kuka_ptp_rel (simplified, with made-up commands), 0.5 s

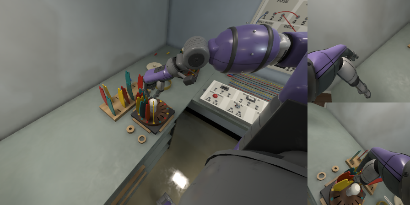R joints 99 96 -91 135 81 -39 5, 370 -260 215, 8 7 -99, 80 58 11, 3, tips 15 34 124, 16 61 126, 7 43 69, -10 42 61. L joints 100 65 -46 119 76 -100 45, 447 271 412, 0 0 -100, -100 0 0, 96, tips 15 12 123, 21 -106 124, 4 -106 125, -13 -107 122. Torso joints 489. Base. Head -41 49. Camera 113 -51 557, 49 -42 -76, -65 -76 0

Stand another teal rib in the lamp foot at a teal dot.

R: PTP_REL {A1 7.30, A2 -15.34, A3 -4.69, A4 -6.64, A5 -27.65, A6 -17.97, A7 54.17}
R: GRIP(3.3)
R: SET_middle({middle_x -0.5, middle_y -0.2, middle_z 2.4})
R: SET_ring({ring_x 0.0, ring_y -0.7, ring_z 2.8})
L: PTP_REL {A1 -0.19, A2 0.13, A3 -0.03, A4 0.12, A5 0.00, A6 0.14, A7 0.03}
